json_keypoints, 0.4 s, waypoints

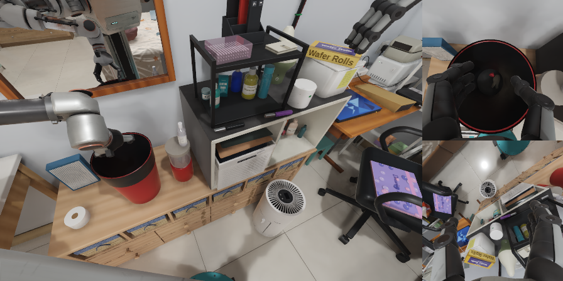R 502 -287 718, 0 0 -100, 0 100 0, 126, tips 0 -75 145, 23 74 147, 0 74 147, -23 74 147. L 499 407 342, 51 29 -81, 50 -87 0, 67, tips 0 43 145, 23 -42 147, 0 -42 146, -23 -42 147. Base. Head 7 48. Camera 128 10 827, 66 8 -74, 12 -99 0
{"right": {"points": [502.5, -287.1, 837.7, 502.4, -360.2, 717.7, 502.5, -214.1, 717.7], "thumb": [0.0, -75.3, 145.1], "index": [23.0, 73.7, 146.7], "middle": [0.0, 73.7, 146.7], "ring": [-23.0, 73.6, 146.7]}, "left": {"points": [438.0, 371.8, 438.9, 520.6, 369.2, 341.5, 477.0, 445.0, 341.8], "thumb": [0.0, 43.2, 145.0], "index": [23.0, -41.8, 146.7], "middle": [0.0, -42.0, 146.4], "ring": [-23.0, -41.9, 146.7]}, "base": [0.0, 0.0, 0.000], "head": [0.123, 0.839]}

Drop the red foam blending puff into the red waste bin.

{"right": {"points": [502.3, -287.1, 837.8, 502.2, -360.2, 717.8, 502.4, -214.1, 717.7], "index": [23.0, 73.6, 146.8]}, "left": {"points": [425.4, 365.0, 499.6, 508.6, 361.3, 402.1, 463.7, 439.4, 402.4], "thumb": [0.0, 45.0, 144.7], "index": [23.0, -42.3, 146.5], "middle": [0.0, -43.1, 146.1], "ring": [-23.0, -42.3, 146.9]}, "head": [0.124, 0.838]}
